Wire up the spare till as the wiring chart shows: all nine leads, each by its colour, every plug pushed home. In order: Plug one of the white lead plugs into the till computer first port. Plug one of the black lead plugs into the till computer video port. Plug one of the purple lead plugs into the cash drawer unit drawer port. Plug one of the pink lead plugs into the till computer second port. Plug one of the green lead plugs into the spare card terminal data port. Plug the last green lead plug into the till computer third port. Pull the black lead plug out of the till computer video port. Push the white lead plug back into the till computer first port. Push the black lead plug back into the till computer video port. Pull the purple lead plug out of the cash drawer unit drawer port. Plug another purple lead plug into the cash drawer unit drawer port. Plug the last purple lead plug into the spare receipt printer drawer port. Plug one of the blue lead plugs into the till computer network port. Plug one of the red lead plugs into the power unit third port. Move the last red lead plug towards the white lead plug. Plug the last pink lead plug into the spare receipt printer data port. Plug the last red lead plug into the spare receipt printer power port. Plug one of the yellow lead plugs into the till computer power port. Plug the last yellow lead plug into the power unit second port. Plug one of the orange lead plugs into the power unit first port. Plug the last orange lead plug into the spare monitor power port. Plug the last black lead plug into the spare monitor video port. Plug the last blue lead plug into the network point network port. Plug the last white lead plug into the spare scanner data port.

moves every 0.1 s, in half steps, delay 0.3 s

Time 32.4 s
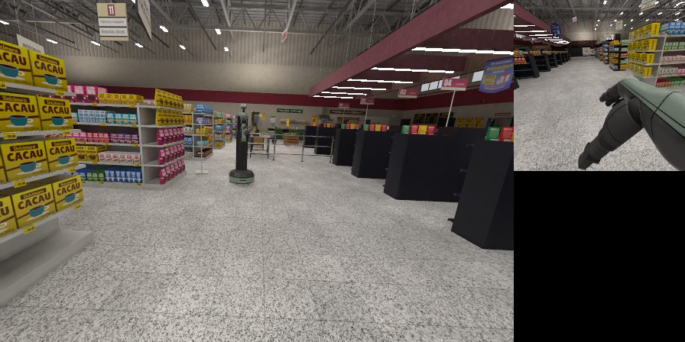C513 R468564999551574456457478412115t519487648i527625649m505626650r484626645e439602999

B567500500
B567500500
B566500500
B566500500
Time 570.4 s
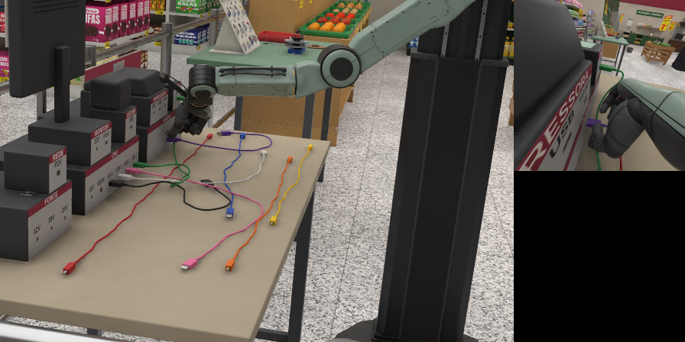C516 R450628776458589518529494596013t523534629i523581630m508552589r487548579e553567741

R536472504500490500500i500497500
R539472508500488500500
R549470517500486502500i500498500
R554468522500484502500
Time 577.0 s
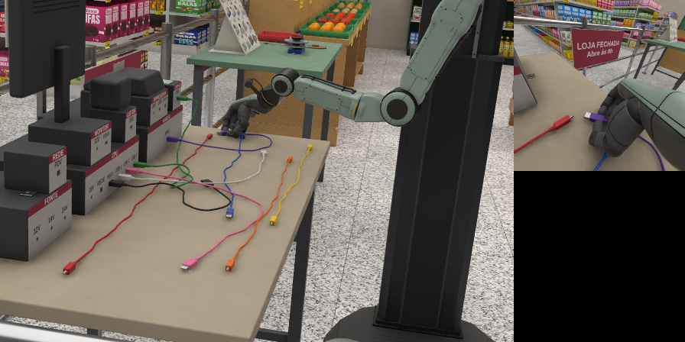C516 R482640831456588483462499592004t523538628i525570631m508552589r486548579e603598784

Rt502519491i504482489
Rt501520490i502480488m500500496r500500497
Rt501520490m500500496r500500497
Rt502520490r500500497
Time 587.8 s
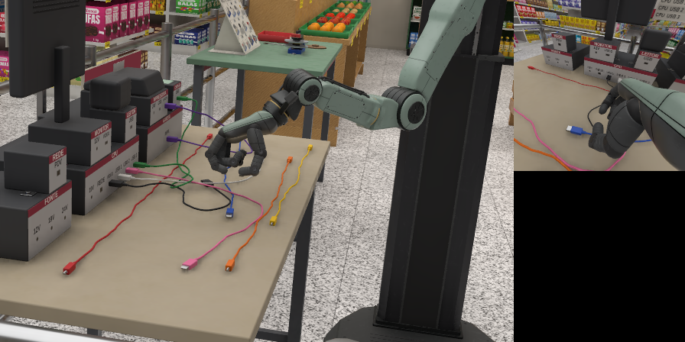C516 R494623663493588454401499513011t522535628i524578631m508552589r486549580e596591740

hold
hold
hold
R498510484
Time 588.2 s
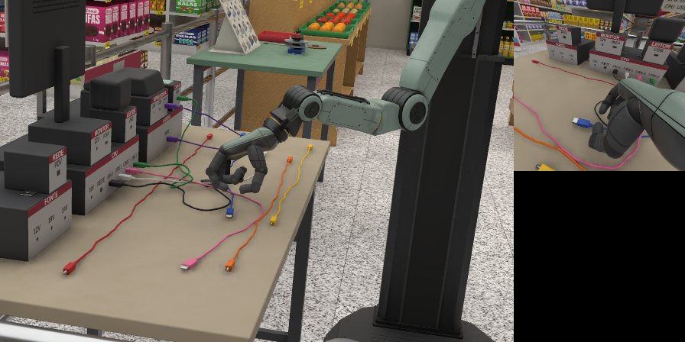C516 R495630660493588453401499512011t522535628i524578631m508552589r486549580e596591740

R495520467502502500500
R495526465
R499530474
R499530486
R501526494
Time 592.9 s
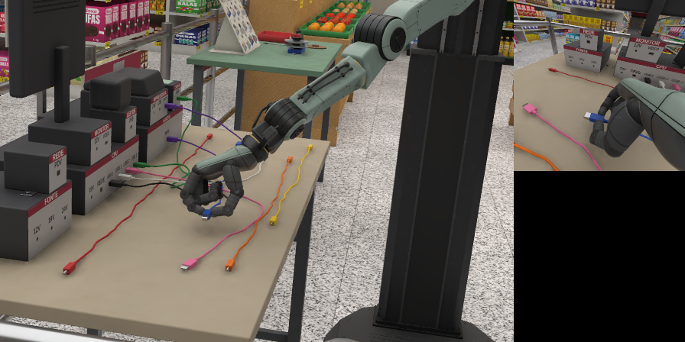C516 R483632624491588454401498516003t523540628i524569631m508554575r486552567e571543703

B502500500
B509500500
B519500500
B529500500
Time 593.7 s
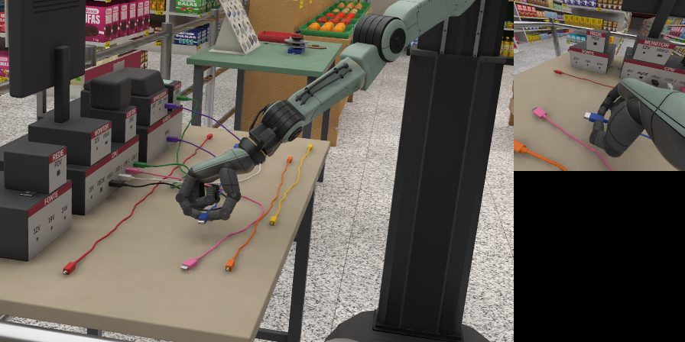C516 R481631614491588454401499516003t523540628i525569631m508554575r486552567e570543696

B557500500
B557500500
B555500500
B551500500
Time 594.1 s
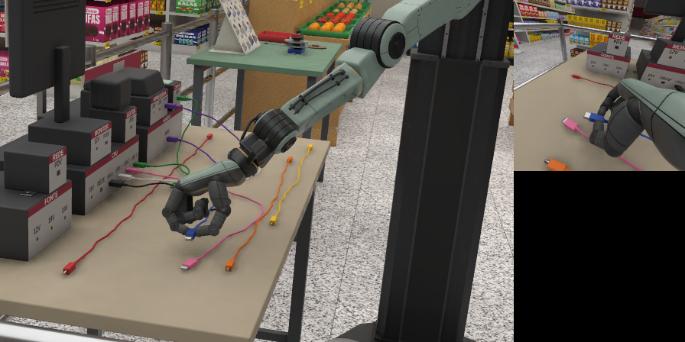C516 R477632591491588454401499517003t523540628i525569631m508554575r486552567e566543674

B545500500
B537500499
B528500499
B519500500
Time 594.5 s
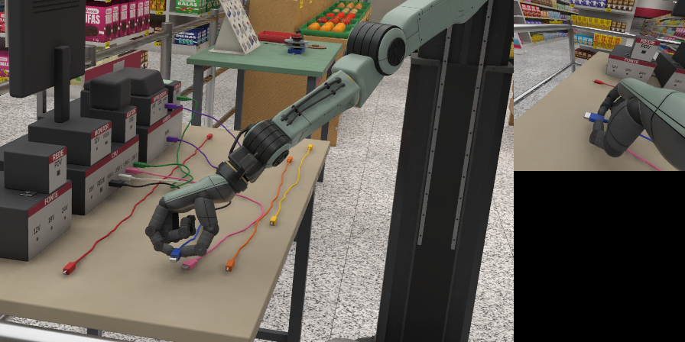C516 R473632567491588454401499517003t523540628i525569631m508554575r486552567e562543650

B509500500
hold
hold
hold
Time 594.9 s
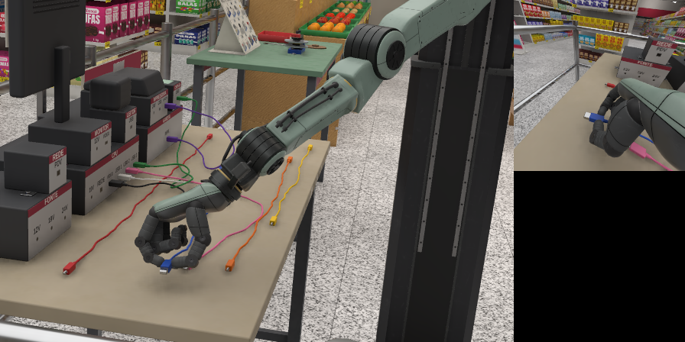C516 R471632557491588454401499517003t523540628i525569631m508554575r486552567e560543637

hold
hold
hold
hold
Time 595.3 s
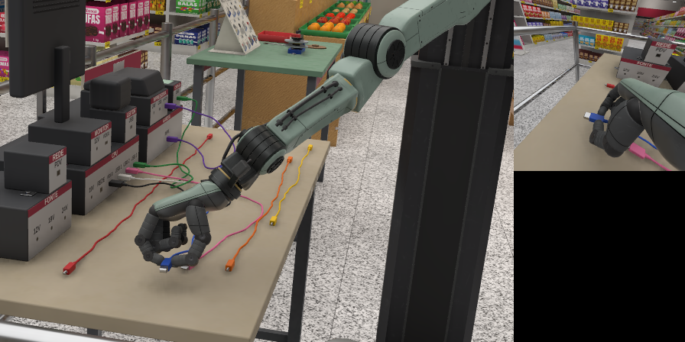C516 R471632557491588454401499517003t523540628i525569631m508554575r486552567e560543636

hold
hold
R500500502 B502500500
R502500504
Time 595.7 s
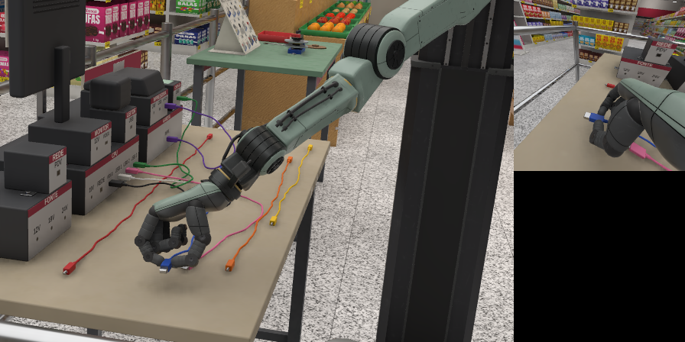C516 R471632557491588454401499517003t523540628i525569631m508554575r486552567e560543636

R500500504 B503500500
R500500504
hold
hold
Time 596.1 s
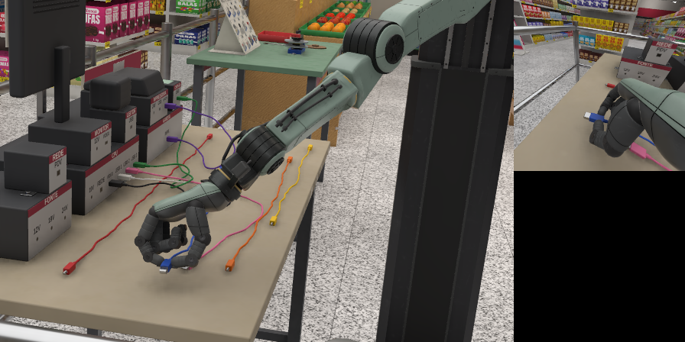C516 R471632557491588454401498517003t523540628i525569631m508554575r486552567e559540635

hold
B503500500
B512500500
B525500501
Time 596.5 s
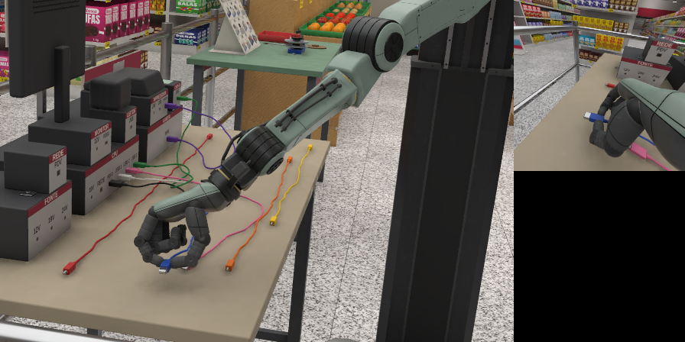C516 R471632557491588454401499517003t523540628i525569631m508554575r486552567e558540635

B533500502
B531500501
B520500501
hold
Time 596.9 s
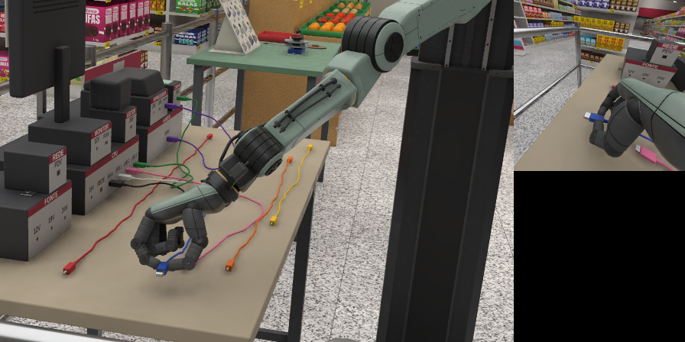C516 R470631550491588453401499517003t523540628i525569631m508554575r486552567e557540629

hold
hold
hold
hold
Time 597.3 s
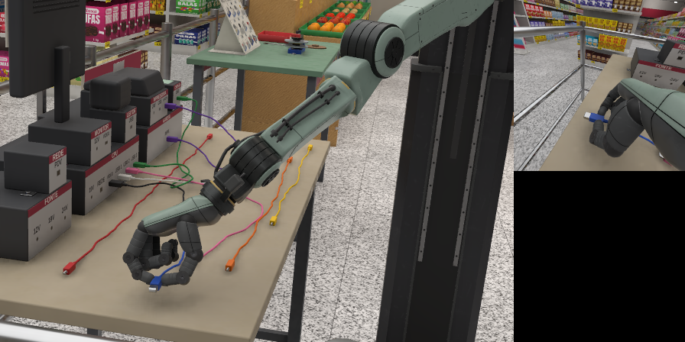C516 R469632541491588454401499516003t523540628i525569631m508554575r486552567e556540620

hold
hold
hold
hold
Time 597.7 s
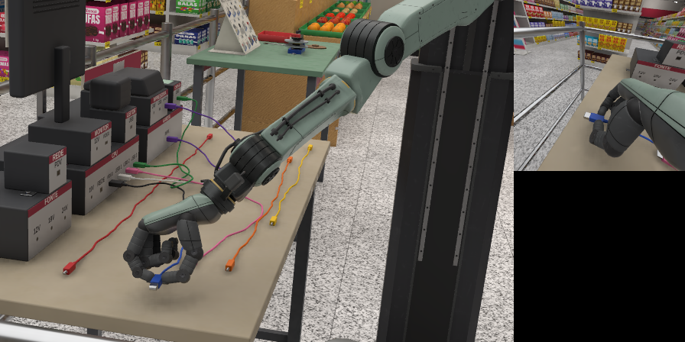C516 R469632541491588454401499516003t523540628i525569631m508554575r486552567e556540620

hold
R498500500
R498496502t503509496
hold
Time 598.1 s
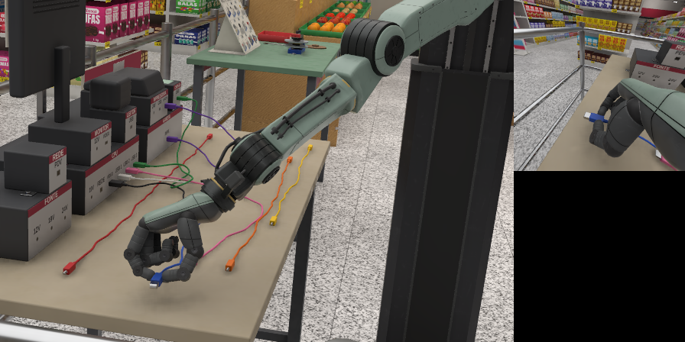C516 R469632542491588454401499516003t523540628i525569631m508554575r486552567e556540620

hold
hold
R500500500
R498500504
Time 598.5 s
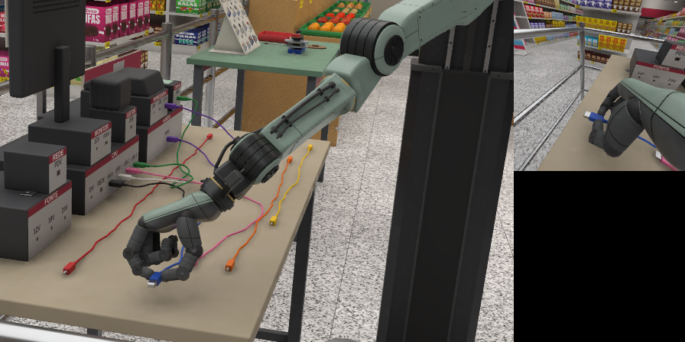C516 R469631542491588454401499516003t525540628i525569631m508554575r486552567e556539620

R493500509500504500500
R486500517500508500500
R475498528500512500500
R466498541500518500500
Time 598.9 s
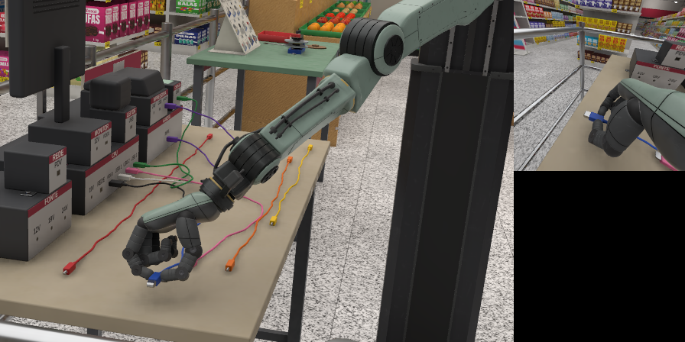C516 R468632542491588454401499517003t525540628i525569631m508554575r486552567e556539620

R470498537500516500500
R484498520500508500500
R491500509500504502500t500509496
R495500506500504502500e511532511
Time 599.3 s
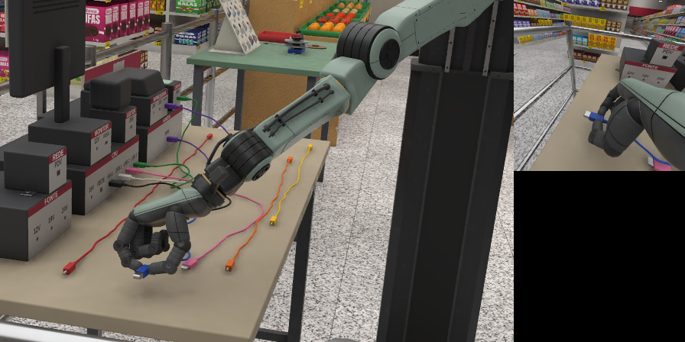C516 R462631549486588455404499527003t525540628i525569631m508554575r486552567e555541622

R497500506e511536513
R497498508500502500500t501509496e511536513
R488498523500508500500t501510496i501490495e508536517
R468494557500522500500t501509496i501491495
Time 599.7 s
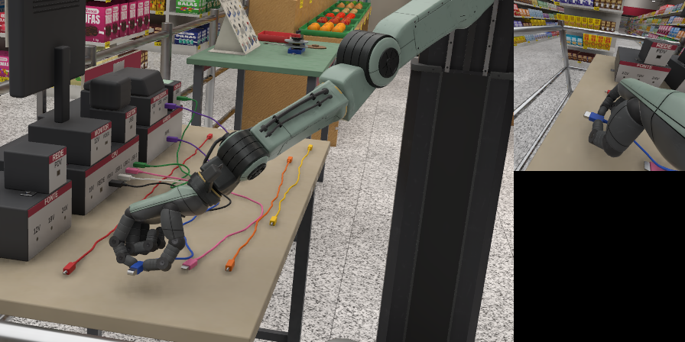C516 R460631551484588455405498531003t525540628i525569631m508554575r486552567e555546625

R458492582500532500500
R461490587500534500500t501511495i502489494
R467488587500532500500t501514494i502487493
R475486586500532502500t501516492i503486491
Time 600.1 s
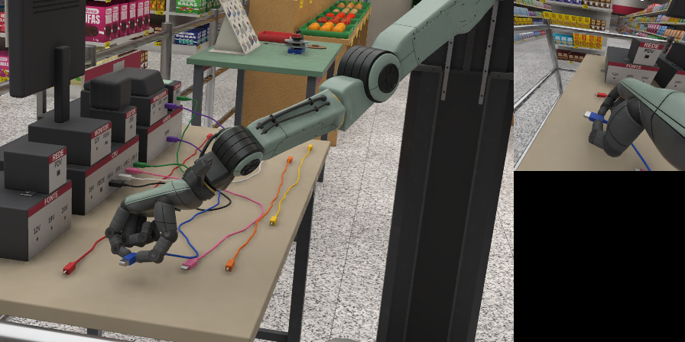C516 R455630561479588458409499542003t525540628i524569631m508554575r486552567e557553629

R481486587500532502500t502518491i504484490
R487486585500532500500t502520490i504482489
R491484588500532500500t502520489i504481488
R497484586502530502500
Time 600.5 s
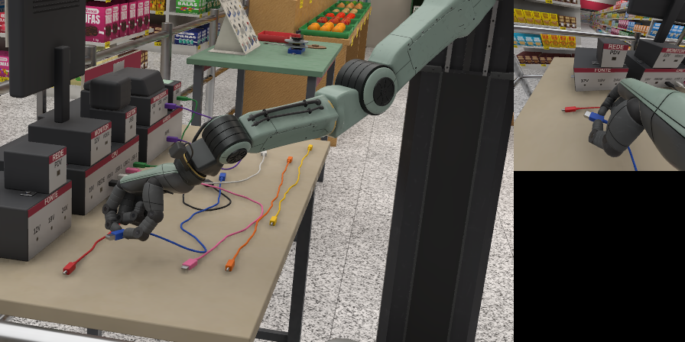C516 R447628580469588463422499563003t525540628i524569631m508554575r486552567e557561636

R502484583502530500500
R506486579500530500500
R511486575500528500500
R513486570502526500500
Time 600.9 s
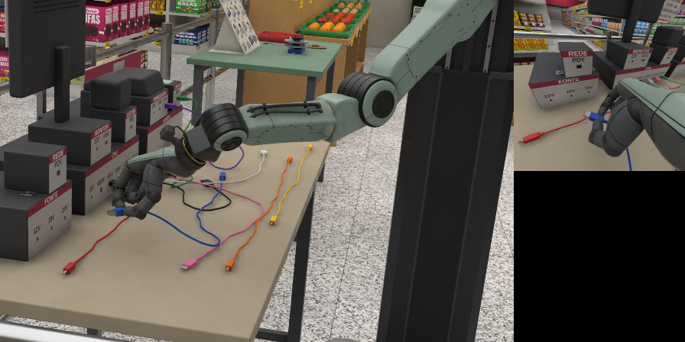C516 R446624600461588471439499579002t525540628i525569631m508554575r486552567e559569643

R516486564502524500500
R517488556502522500500
R517490550502520500500
R514490542500516500500
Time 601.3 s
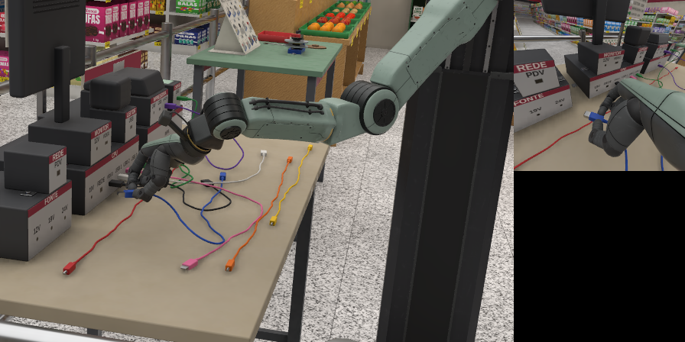C516 R448621617456587480457499590002t525540628i525569631m508554575r486552567e562574648

R513494535500512500500
R511494527502510500500
R508496517502508500500
R505498509
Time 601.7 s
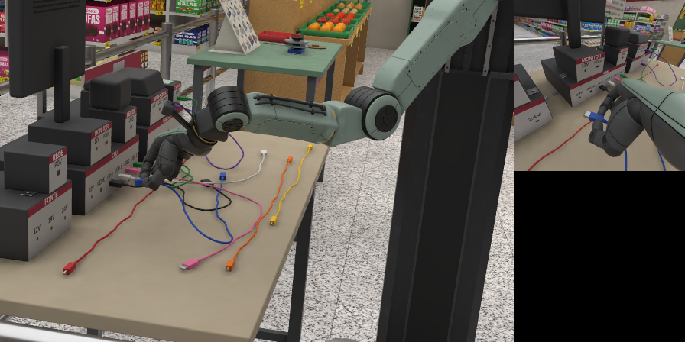C516 R451618628453587486470499595002t525540628i525569631m508554575r486552567e564578652

Rt501519490i503482489
Rt501515493i503486492m500500499r500501499
Rt500510495i501490494
R500498500t500508496i499491495
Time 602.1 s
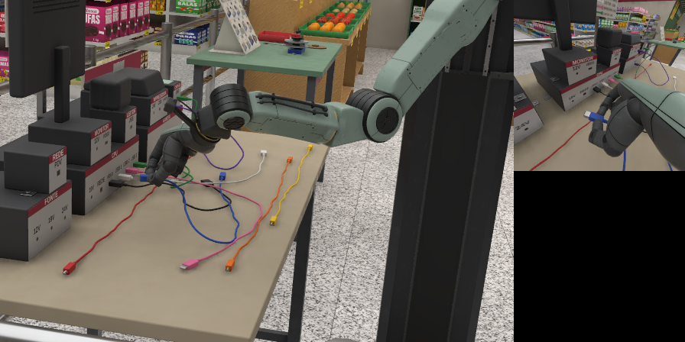C516 R453618631452587489474498597002t525540628i525569631m508554575r486552567e565579653

Rt501508496i497490494
Ri501491495m500500501r500499501
R500500502
R500500504 B501500500
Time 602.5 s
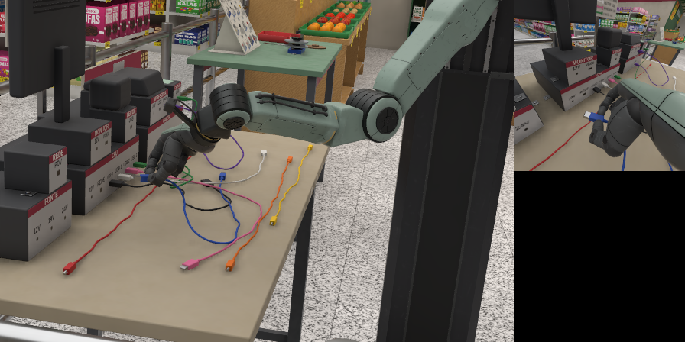C516 R452618631452587489474498597003t524540628i525569631m508554574r486553566e565579653

R502500504 B502500500
R502500504 B503500500
R501500506 B503500500
R501500508 B504500500
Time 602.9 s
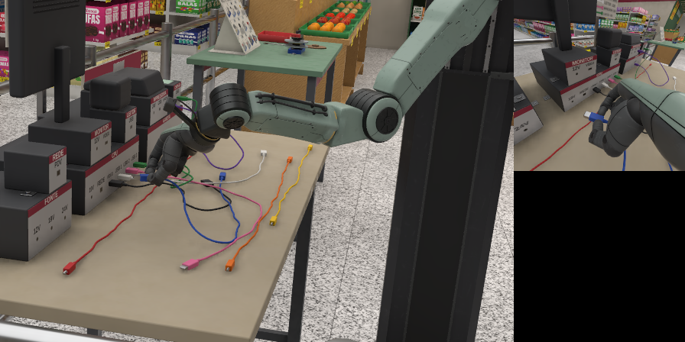C516 R452618632452587489474498597003t524540628i525569631m508554575r486552567e565579653

R501500510 B505500500
R503498510 B505500500
R503500510 B506500500
R503500512 B507500500
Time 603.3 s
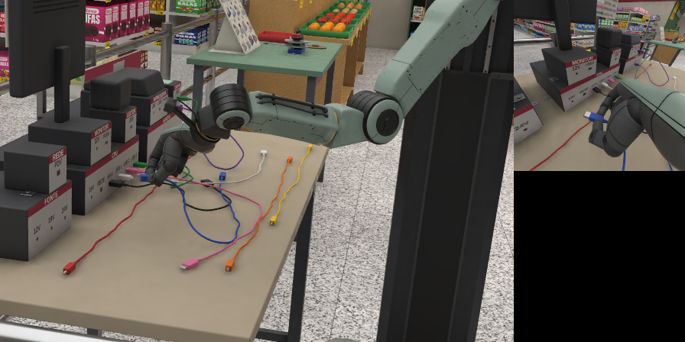C516 R452618632452587489474498597003t524540628i525569631m508554575r486552567e565580653

R503500512 B507500500
R503500514 B507500500
R502500518 B508500500
R504498519 B509500500
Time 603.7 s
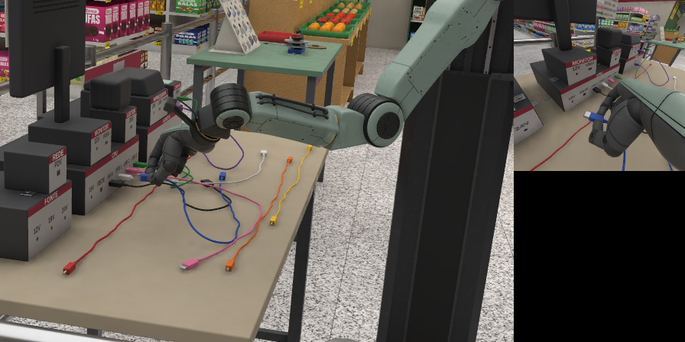C516 R452618632452587489474498597003t524540628i525569631m508554575r486552567e565581652

R504500519 B510500500
R504500519 B510500500
R504500520 B510500500
R504500522 B511500500
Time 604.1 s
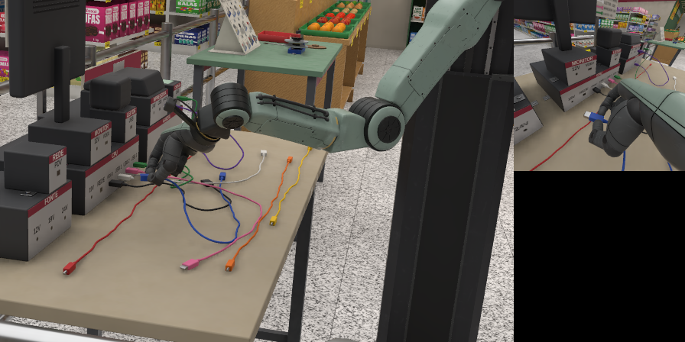C516 R452618632452587489474498597003t524540628i525569631m508554575r486552567e566583650

R504500522 B512500500
R504500522 B512500500
R504500524500502500500 B513500500
R505500527 B513500500
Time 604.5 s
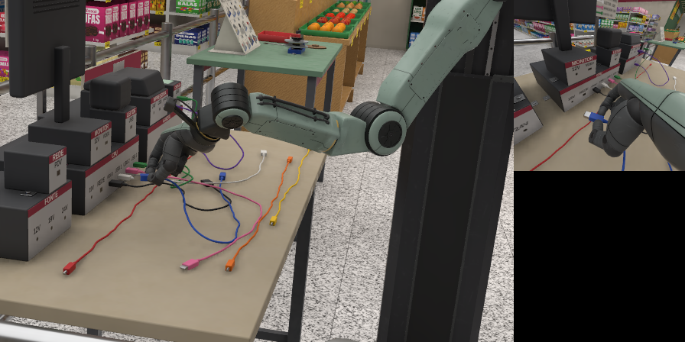C516 R452618632452587489474498597003t524540628i525569631m508554575r486552567e567585648

R505500527 B513500500
R505500529 B514500500
R505500529 B515500500
R505500527 B515500500
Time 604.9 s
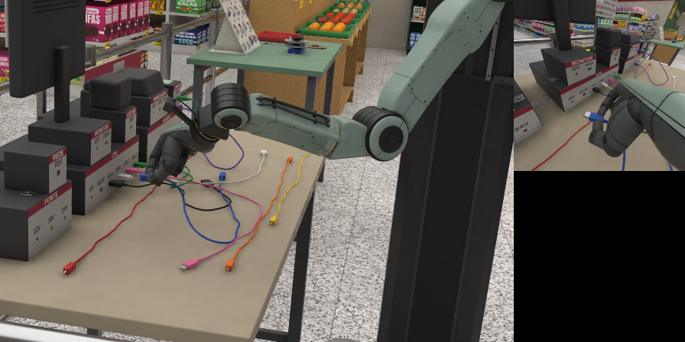C516 R452618632452587489475499597003t524540628i525569631m508554575r486552567e567587646

R505500529 B515500500
R505500531 B515500500
R505498531 B515500500
R505498531 B516500500
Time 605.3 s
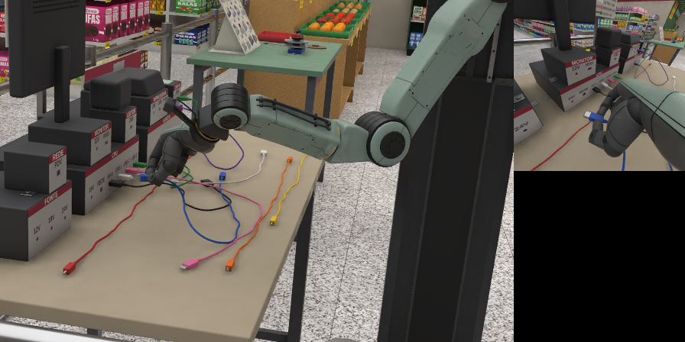C516 R452618632452587489475498597003t524540628i525569631m508554575r486552567e568589642

R507500533 B516500500
R507500533 B516500500
R507500533 B516500500
R507500533 B517500500
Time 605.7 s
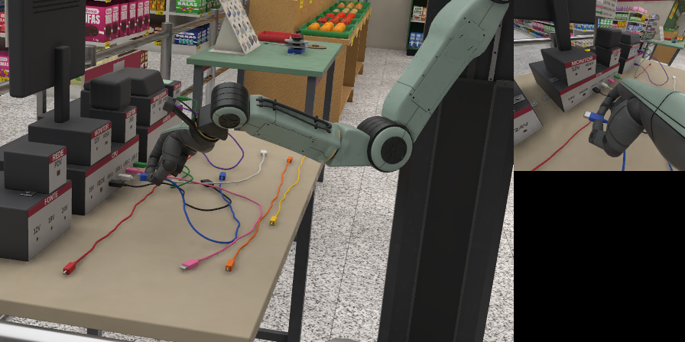C516 R452618632452587489475499597003t524540628i525569631m508554575r486552567e569590639

R507502533 B517500500
R505500533 B517500500
R505500533 B517500500
R507498535 B517500500
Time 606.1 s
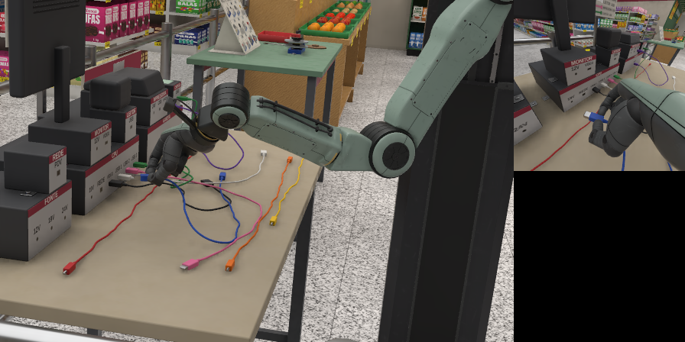C516 R452618632452587489475499597003t524540628i525569631m508554575r486552567e570592635

R507498533 B517500500
R507500533 B517500500
R507500533 B517500500
R507500535 B517500501
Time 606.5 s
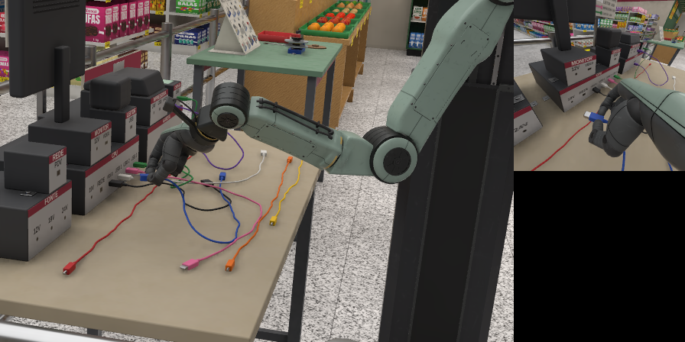C516 R452618632452587489475498597003t524540628i525569631m508554575r486552567e571594631

R507500535 B517500501
R505500533 B517500500
R505500533 B517500500
R507500533 B517500500
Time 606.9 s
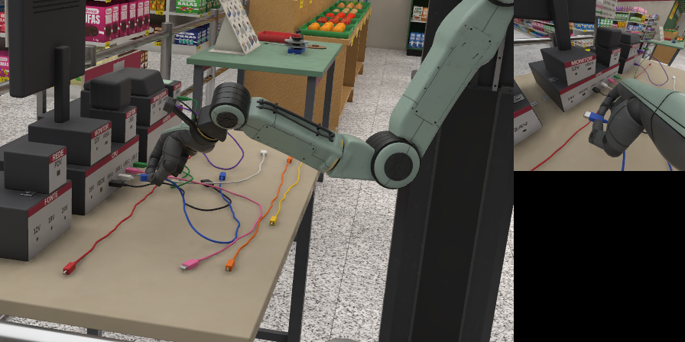C516 R452618632452587489475499597003t524540628i525569631m508554575r486552567e572595626

R507500533 B516500500
R507500531 B516500500
R505500533 B516500500
R505498531 B516500500
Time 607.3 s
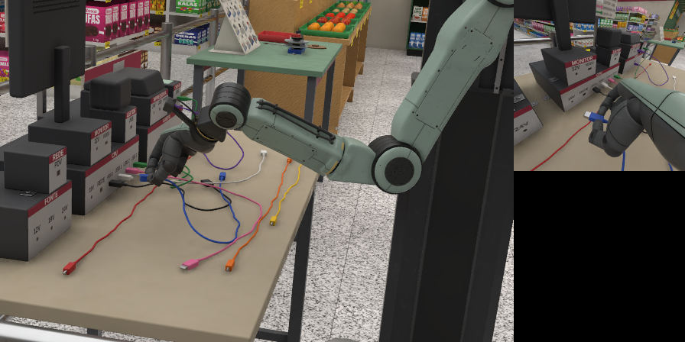C516 R452618632452587489475498597003t524540628i525569631m508554575r486552567e572596621

R505498531 B515500500
R505500529 B515500500
R507500529 B515500500
R507500529 B515500500
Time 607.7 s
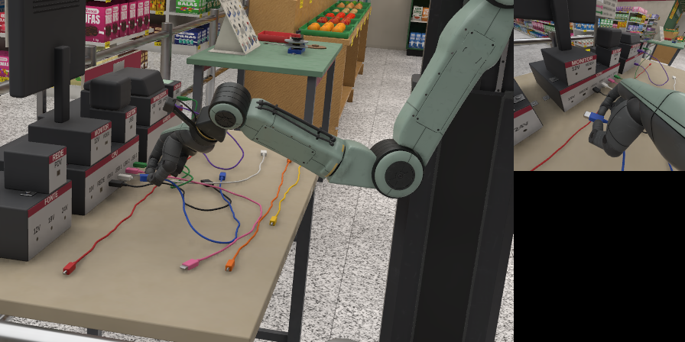C516 R452618632452587489475499597003t524540628i525569631m508554575r486552567e573597617

R505500527 B514500500
R503500528 B513500500
R503500526 B513500500
R505500527 B513500500
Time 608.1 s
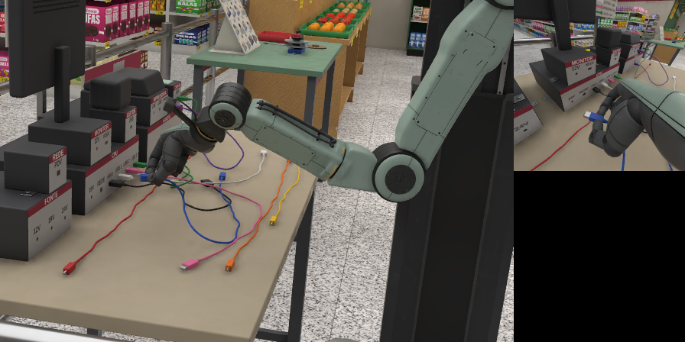C516 R452618632452587489475499597003t524540628i525569631m508554575r486552567e573597612

R506498525 B512500500
R504498522 B512500500
R504500522 B512500500
R504500520 B511500500
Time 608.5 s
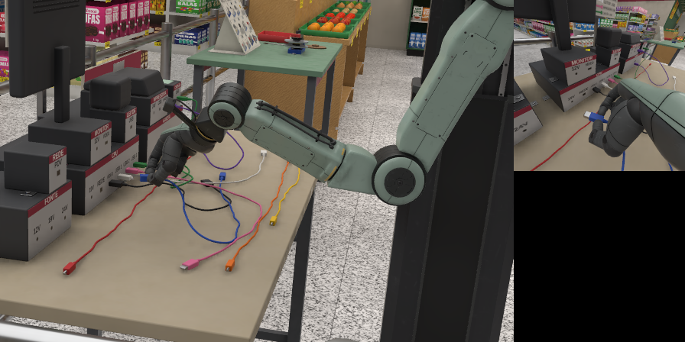C516 R452618632452587489474499597003t524540628i525569631m508554575r486552567e573598608

R504498520 B510500500
R504500520 B510500500
R504500519 B509500500
R504500517 B508500500
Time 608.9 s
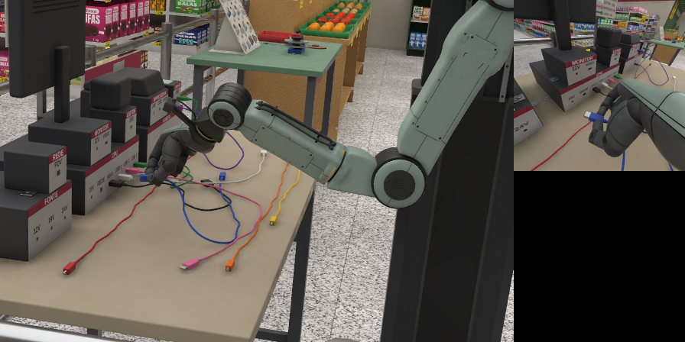C516 R452618632452587489475498597003t524540628i525569631m508554575r486552567e572598605

R503500514 B508500500
R503500514 B508500500
R503500512 B507500500
R503500512 B506500500
